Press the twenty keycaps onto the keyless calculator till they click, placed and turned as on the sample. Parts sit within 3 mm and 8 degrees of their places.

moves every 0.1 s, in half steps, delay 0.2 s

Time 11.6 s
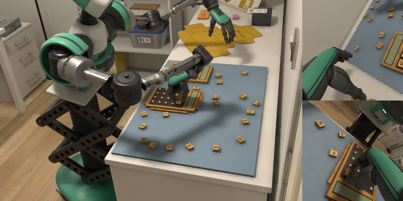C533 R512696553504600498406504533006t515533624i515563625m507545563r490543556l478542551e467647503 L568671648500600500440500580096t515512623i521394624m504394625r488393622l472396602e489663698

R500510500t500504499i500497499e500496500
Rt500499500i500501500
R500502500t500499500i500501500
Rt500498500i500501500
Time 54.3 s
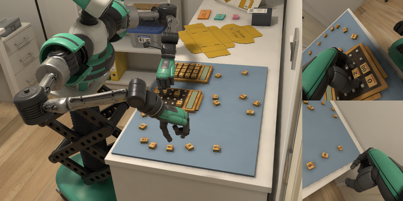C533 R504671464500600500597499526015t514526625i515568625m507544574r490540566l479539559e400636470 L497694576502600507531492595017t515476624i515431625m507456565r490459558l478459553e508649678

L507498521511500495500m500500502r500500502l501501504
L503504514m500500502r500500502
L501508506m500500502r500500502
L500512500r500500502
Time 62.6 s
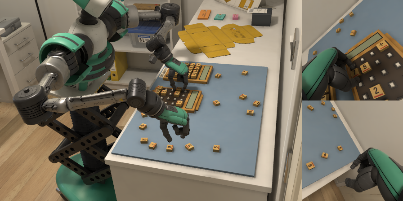C533 R504671464500600500597499526015t514526625i515568625m507544574r490540566l479539559e399635470 L514696579496600501405495530013t515473624i515434625m507455563r490457556l478458551e511646670

L483484506505502515500i500499500m500501507r500501504l501503505
L479492507505502515500r500502507l501502506
L481498506505502511500m499500504r500501505l501501504
L489504505r500501504l501499503
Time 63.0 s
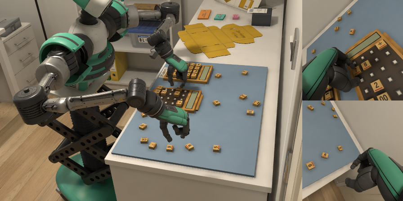C533 R504671464500600500597499526015t514526625i515568625m507544574r490540566l479539559e399635470 L511692580487599504406486531014t515474624i515432625m507457570r490459561l478461555e511645670

L494506501500500502500r500500502l501500502
L498514500m500500501
L500518500l500500501
L498522502
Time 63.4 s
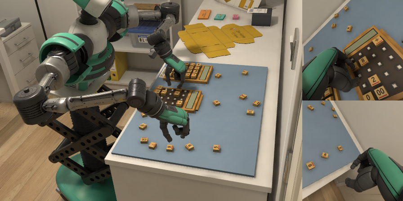C533 R504671464500600500597499526015t514526625i515568625m507544574r490540566l479539559e399635470 L509693581483598505407483532014t515474624i515432625m506457573r490460566l479461559e511645670

L497526503i499498501
L497526503i499496501
L495522503i499495502
L493508504i499493502e502496498
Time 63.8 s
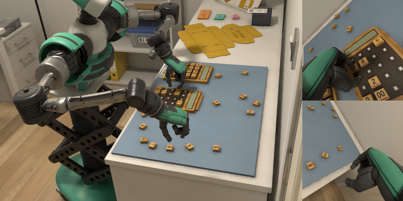C533 R504671464501600500597499526015t514526625i515568625m507544574r490540566l479539559e399635470 L510694581485599504406485532012t515474624i515436624m506457573r490460566l479461560e511646670

L493492504i499492503e503488497
L498480502i499493502
L504472499i499495501
L504476499i500501499
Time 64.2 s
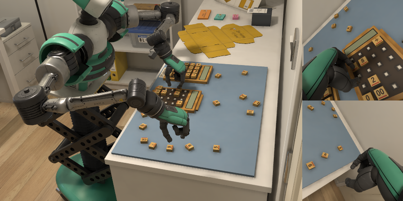C533 R504672464500600501597500526015t514526625i515568625m507544574r490540566l479539559e400636470 L509693581484599505407483532015t515474624i515431626m506457574r490460566l479461560e511645670

Li500503499
hold
L502500500i500502500
L502498502500498500500t500503500i500498500
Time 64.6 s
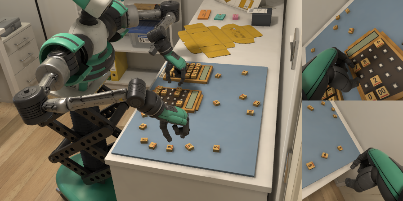C533 R504671464501600500597499526015t514526625i515568625m507544574r490540566l479539559e400636470 L509690581483598505407483532015t515474624i515431626m506457574r490460566l479461560e512643670

L512486506500490498500
L524472515500478498500
L545470527499466496500
L564476539501456494500
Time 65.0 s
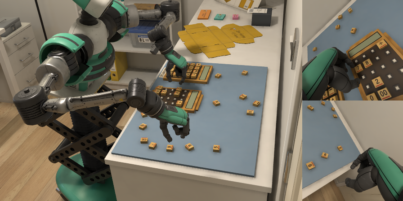C533 R504671464500600500597499526015t514526625i515568625m507544574r490540566l479539559e400636470 L511688582484599504405483527018t515476624i515430626m506457574r490460566l479461560e512643670

L583484549500448492500
L595490556500442490500e492490520
L604498561502438489500e495492513
L607506564504436491500e497498505
